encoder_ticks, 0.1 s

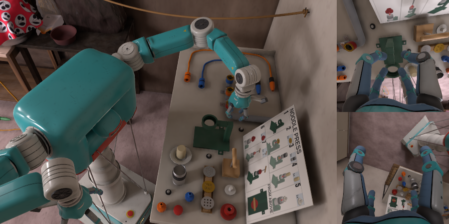R joints 127 92 -90 118 -54 101 142, 328 -329 375, 0 0 -100, 0 100 0, 126, tips 0 -73 123, 72 0 123, 0 72 123, -72 0 123. L joints 95 68 -84 85 -74 88 7, 522 337 224, 0 -1 -100, 88 -48 0, 42, tips 0 31 124, 25 0 124, 0 -25 124, -25 0 124. Torso joints 403. Base. Camera 659 -440 1147, -32 54 -78, 85 52 1
3488,3099,1024,3387,1438,3202,3667,126,0,-73,123,72,0,123,0,72,123,-72,0,123,3130,2823,1090,3013,1202,3049,2127,42,0,31,124,25,0,124,0,-25,124,-25,0,124,403,0,0,2048

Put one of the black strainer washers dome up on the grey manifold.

3488,3098,1024,3386,1438,3202,3667,126,0,-73,123,72,0,123,0,72,123,-72,0,123,3094,2839,1077,2971,1189,3021,2171,32,0,28,123,18,0,122,0,-18,122,-18,0,122,403,0,0,2048
